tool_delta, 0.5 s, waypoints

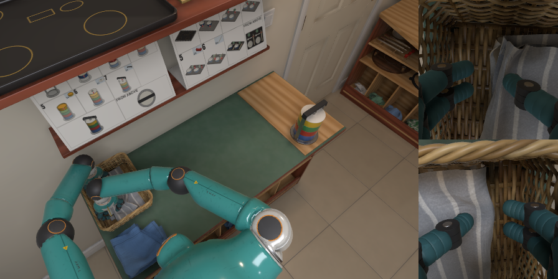R -433 1089 380, -10 99 0, -81 -8 -58, 27, tips 0 -22 145, 12 21 147, -12 22 147. L -525 1090 512, -17 98 13, 80 6 60, 27, tips 0 22 145, 12 -21 147, -12 -21 147. Base. Camera 1148, -2 83 56, 100 3 0

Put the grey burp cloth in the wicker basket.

R522479405505492499501t500499500i500501500m500500500 L490519411495521498499t500500500i500500500m500500500
